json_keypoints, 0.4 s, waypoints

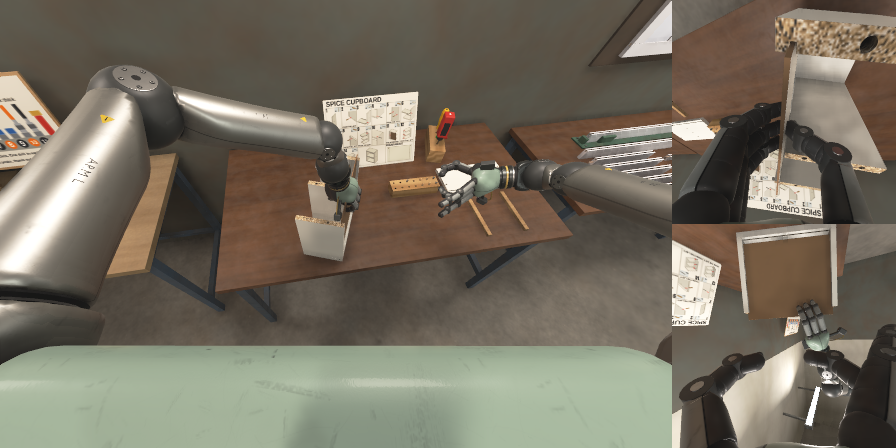R 608 -297 324, 22 91 -35, -97 23 -1, 40, tips 0 -30 129, 23 101 130, 0 28 130, -23 103 129. L 598 -35 241, 28 -18 -94, 22 97 -11, 0, tips 0 8 144, 23 -5 146, 0 -6 145, -23 -6 146. Base. Head 0 57. Camera 126 -3 854, 54 0 -84, 0 -100 0
{"right": {"points": [581.3, -406.5, 365.7, 637.2, -304.1, 324.4, 578.7, -290.0, 324.1], "thumb": [0.0, -29.6, 128.7], "index": [23.0, 101.2, 130.5], "middle": [0.0, 28.3, 130.5], "ring": [-23.0, 102.5, 128.9]}, "left": {"points": [564.5, -13.8, 353.9, 600.4, -25.2, 239.5, 596.0, -44.5, 241.8], "thumb": [0.0, 8.1, 143.7], "index": [23.0, -5.1, 146.1], "middle": [0.0, -5.7, 145.4], "ring": [-23.0, -6.3, 145.7]}, "base": [0.0, 0.0, 0.000], "head": [0.001, 1.000]}

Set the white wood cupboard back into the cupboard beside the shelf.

{"right": {"points": [581.3, -406.4, 365.8, 637.2, -304.0, 324.5, 578.7, -290.0, 324.1], "thumb": [0.0, -29.3, 128.6], "index": [23.0, 103.0, 128.7], "middle": [0.0, 27.6, 131.1], "ring": [-23.0, 102.5, 129.6]}, "left": {"points": [563.8, -13.8, 332.4, 600.2, -25.3, 218.2, 595.8, -44.7, 220.5], "thumb": [0.0, -24.1, 122.4], "index": [23.0, 16.8, 133.9], "middle": [0.0, 15.9, 133.4], "ring": [-23.0, 17.5, 130.9]}}
